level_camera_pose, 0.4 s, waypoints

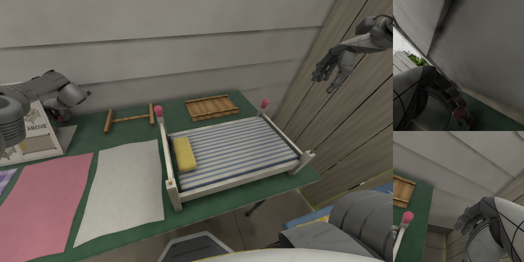R 406 213 419, 0 100 0, 15 0 99, 59, tips 12 13 134, 25 89 136, 7 89 136, -11 89 131. L -703 473 554, -38 92 -3, 92 38 -14, 21, tips 16 -32 134, 25 -68 136, 7 -70 136, -11 -63 131. Base. Head -12 46. Camera 507, 0 72 69, 100 0 0
R601553355500600500515500599059t500500500i500500500m500500500r500500500 L324618389462592497592538486021t500500500i500500500m500500500r500500500 B500500500 E500500

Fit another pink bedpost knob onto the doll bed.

L328607388462592497592537486006t502476492i498516494m500508497
